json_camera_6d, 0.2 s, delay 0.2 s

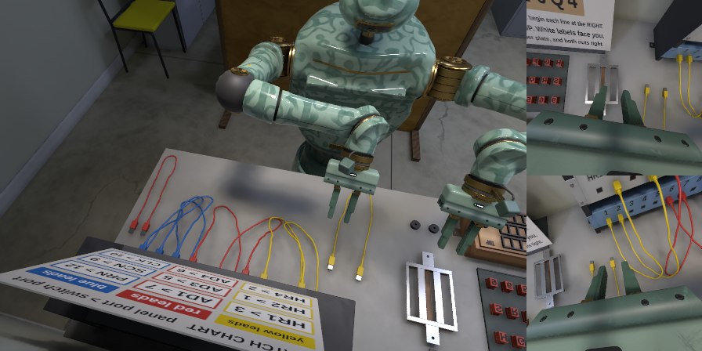R 178 92 716, -20 94 29, -94 -26 21, 27. L 399 148 648, -21 91 37, -92 -31 25, 26. Base. Camera 805, -2 -57 -82
{"right": {"position": [0.178, 0.092, 0.716], "rotation": [-0.269, 0.228, -0.936, -0.942, -0.265, 0.207], "gripper": 0.027}, "left": {"position": [0.399, 0.148, 0.648], "rotation": [-0.337, 0.283, -0.898, -0.917, -0.315, 0.245], "gripper": 0.026}, "base": [0.000, 0.000, 0.000]}

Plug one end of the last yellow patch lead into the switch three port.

{"right": {"position": [0.197, 0.143, 0.782], "rotation": [-0.248, 0.114, -0.962, -0.939, -0.270, 0.211], "gripper": 0.027}, "left": {"position": [0.399, 0.148, 0.648], "rotation": [-0.337, 0.283, -0.898, -0.917, -0.315, 0.245], "gripper": 0.026}, "base": [0.000, 0.000, 0.000]}
